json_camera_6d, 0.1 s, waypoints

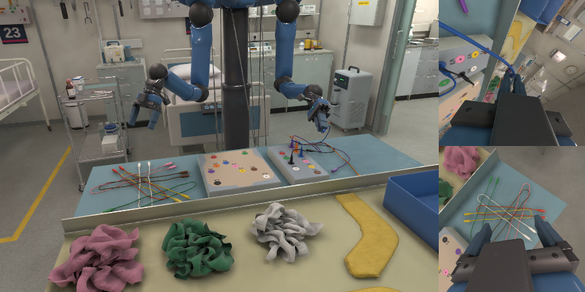R -311 -88 1173, -28 95 -13, -86 -19 47, 94. L 406 -73 1160, -6 74 -66, 30 -62 -72, 10. Base. Camera 630, -3 -91 -42
{"right": {"position": [-0.311, -0.088, 1.173], "rotation": [-0.422, -0.239, -0.874, -0.863, -0.189, 0.468], "gripper": 0.094}, "left": {"position": [0.406, -0.073, 1.160], "rotation": [0.953, 0.243, 0.182, 0.296, -0.622, -0.725], "gripper": 0.010}, "base": [0.000, 0.000, 0.000]}

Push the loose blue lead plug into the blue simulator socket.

{"right": {"position": [-0.311, -0.088, 1.173], "rotation": [-0.422, -0.237, -0.875, -0.863, -0.190, 0.468], "gripper": 0.094}, "left": {"position": [0.355, -0.081, 1.156], "rotation": [0.988, 0.152, -0.035, 0.072, -0.639, -0.766], "gripper": 0.000}, "base": [0.000, 0.000, 0.000]}
